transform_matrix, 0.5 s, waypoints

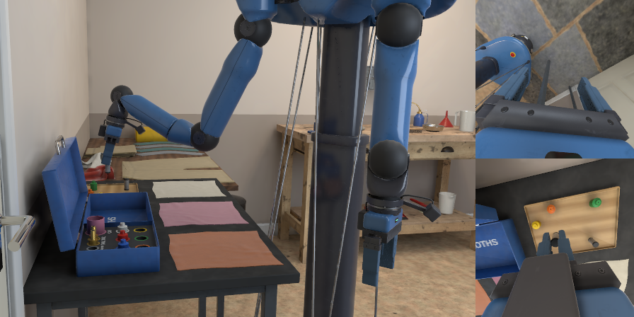R 241 -685 139, 18 -17 -97, -68 -74 1, 17. L 430 320 72, 0 0 -100, 100 0 0, 94. Base. Camera 1352 588 455, -82 -54 -18, -56 83 3
right matrix: 0.714 -0.677 0.178 0.241 -0.655 -0.736 -0.170 -0.685 0.246 0.005 -0.969 0.139; gripper: 0.017
left matrix: -0.003 1.000 0.000 0.430 1.000 0.003 0.000 0.320 0.000 0.000 -1.000 0.072; gripper: 0.094
base: 0.000 0.000 0.000

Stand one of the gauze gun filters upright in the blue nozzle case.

right matrix: 0.714 -0.676 0.182 0.371 -0.655 -0.737 -0.166 -0.548 0.246 0.000 -0.969 0.140; gripper: 0.012
left matrix: -0.003 1.000 -0.001 0.430 1.000 0.003 -0.001 0.320 -0.001 -0.001 -1.000 0.072
